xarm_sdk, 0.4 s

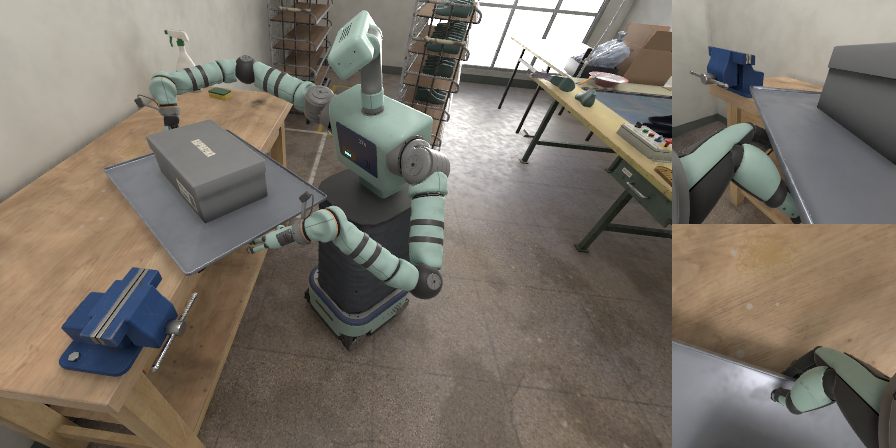R 581 -437 929, 31 77 -57, -21 -52 -82, 0, tips 13 37 103, 17 50 104, 6 49 104. L 519 73 895, 3 -81 -58, -99 -8 6, 81, tips 13 10 103, 18 -79 106, 3 -90 105. Camera 770 634 1490, -50 -55 -67, -78 62 7
right.set_servo_cartesian([580.6, -436.7, 929.0, -124.5, 0.2, -21.8])
right.set_gripper_position(0)
right.move_thumb(13.1, 37.1, 103.0)
right.move_index(16.9, 49.5, 104.3)
right.move_middle(6.0, 48.6, 104.1)
left.set_servo_cartesian([518.9, 73.5, 894.5, 174.3, -54.0, -80.6])
left.set_gripper_position(850)
left.move_thumb(13.0, 10.4, 103.2)
left.move_index(17.5, -78.5, 106.2)
left.move_middle(3.4, -89.7, 105.0)

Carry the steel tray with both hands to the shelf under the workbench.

right.set_servo_cartesian([580.4, -429.7, 930.9, -124.9, 0.1, -21.8])
right.move_thumb(20.1, 66.1, 86.0)
right.move_index(16.8, 28.1, 94.3)
right.move_middle(4.0, 32.6, 94.1)
left.set_servo_cartesian([515.9, 77.6, 896.8, 175.5, -53.2, -81.7])
left.move_thumb(13.0, 11.4, 103.2)
left.move_index(19.3, -78.7, 106.8)
left.move_middle(3.4, -90.3, 104.7)
